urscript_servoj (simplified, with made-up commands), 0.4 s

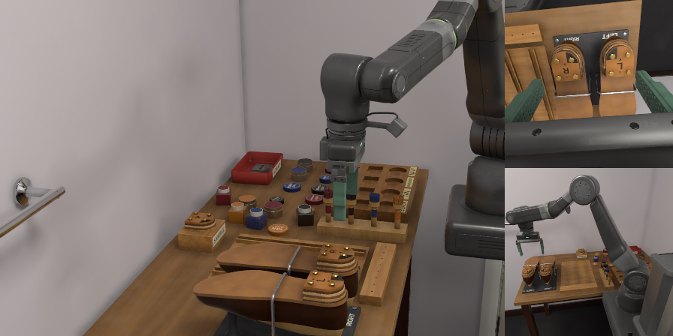R joints -69 40 61 0 79 69, 332 519 290, 0 0 -100, 0 100 0, 110. Torso joints 489. Base. Camera 128 1652 783, 30 -89 -35, -95 -30 -4
servoj([-1.1982, 0.6912, 1.0719, -0.0006, 1.3748, 1.1967])
rq_move(0)
set_torso([0.489])
set_base([0.000, 0.000, 0.0000])

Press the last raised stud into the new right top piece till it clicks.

halt
